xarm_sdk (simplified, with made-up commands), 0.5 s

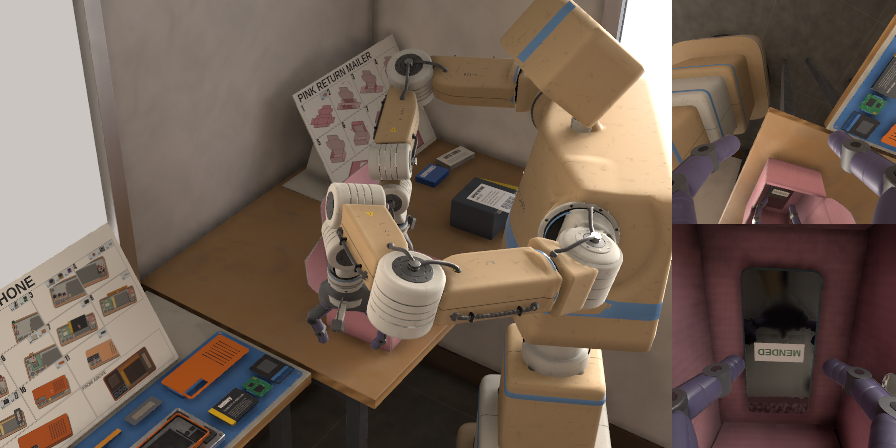R 332 -147 851, 0 0 -100, -90 45 0, 63, tips 0 -40 146, 0 39 146. L 374 206 1019, -1 -17 -98, 100 -4 0, 72, tips 0 44 146, 0 -44 146. Base. Camera 227 1471 2135, 11 -82 -57, -99 -13 0
right.set_servo_cartesian([331.7, -147.4, 851.2, -179.9, 0.2, -116.4])
right.set_gripper_position(425)
right.move_thumb(0.0, -40.2, 145.8)
right.move_index(0.0, 39.4, 146.3)
left.set_servo_cartesian([373.8, 205.9, 1019.2, -179.9, 10.1, 87.8])
left.set_gripper_position(483)
left.move_thumb(0.0, 44.2, 145.9)
left.move_index(0.0, -44.0, 146.3)
base.move(0.0, 0.0, 0.0)

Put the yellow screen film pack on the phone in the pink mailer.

right.set_servo_cartesian([306.4, -192.3, 935.2, -180.0, -0.1, -123.9])
right.set_gripper_position(428)
right.move_thumb(0.0, -40.1, 145.8)
right.move_index(0.0, 39.2, 146.4)
left.set_servo_cartesian([373.5, 206.5, 1019.6, -179.9, 10.1, 87.8])
left.set_gripper_position(482)
left.move_thumb(0.0, 44.2, 145.8)
left.move_index(0.0, -44.1, 146.2)
base.move(0.1, 0.0, 0.0)
